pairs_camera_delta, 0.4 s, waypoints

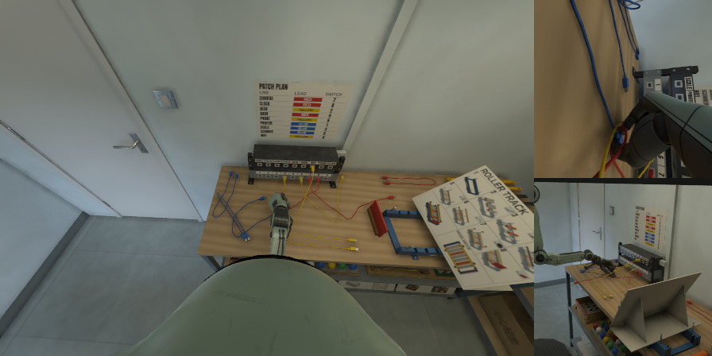R 98 144 1004, 56 12 82, -60 -62 50, 8, tips 19 37 149, 21 76 150, 8 52 90, -13 48 80. Base. Head 2 51. Camera 888, 0 -63 -78

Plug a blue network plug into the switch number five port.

position x=+0 y=+1 z=+1 rotation rx=-0.3 ry=+0.9 rz=+1.2 grip=+1 thumb thumb_x=+0 thumb_y=+0 thumb_z=+1 index index_x=+0 index_y=+0 index_z=-1 middle middle_x=+0 middle_y=+0 middle_z=+0 ring ring_x=+0 ring_y=+0 ring_z=-1 | base forward=+0 left=+0 turn_left=+0.0
